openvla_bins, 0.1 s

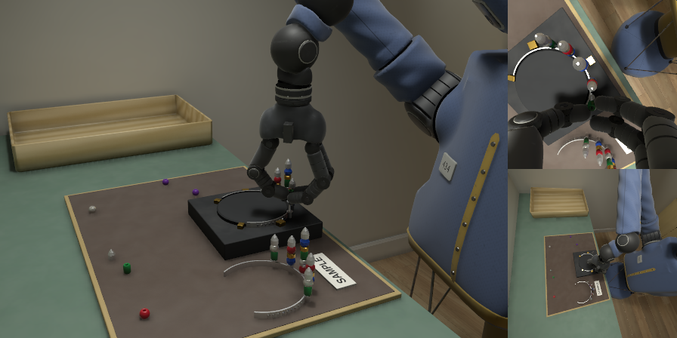R 64 54 943, 0 93 37, 97 9 -21, 1, tips 0 -14 158, 15 12 160, -15 7 158. Base. Camera 1262, 0 -93 -37

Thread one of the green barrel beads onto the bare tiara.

128 133 130 128 128 128 1 128 128 128 128 128 128 128 128 128 128 128 128
